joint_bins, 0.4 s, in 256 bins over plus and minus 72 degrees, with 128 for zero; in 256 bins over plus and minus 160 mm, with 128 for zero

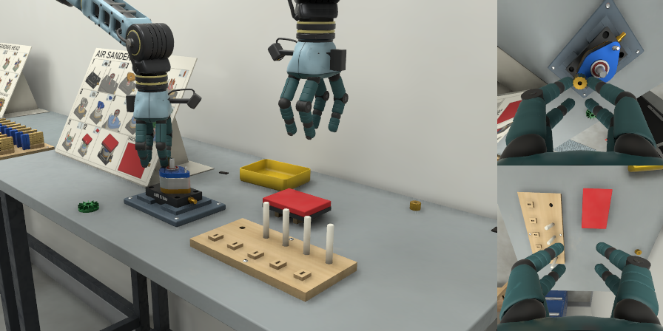R joints 86 62 -109 111 -100 70 -131, 424 -262 1069, 0 0 -100, 100 5 0, 44, tips 18 -30 131, 19 30 131, -19 31 131, -19 -31 131. L joints 68 24 -110 107 -120 70 -43, 328 46 972, 0 2 -100, -71 -71 -1, 17, tips 19 16 131, 19 -17 131, -19 -16 130, -19 15 130. Torso joints 931. Base. Camera -238 -785 1258, 67 68 -29, 71 -70 -1

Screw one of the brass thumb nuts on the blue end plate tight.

128 128 128 128 128 128 128 101 128 128 128 128 128 128 128 128 128 128 128 128 139 126 118 125 137 117 43 0 128 121 125 128 139 123 128 139 123 128 117 123 128 128 128 128
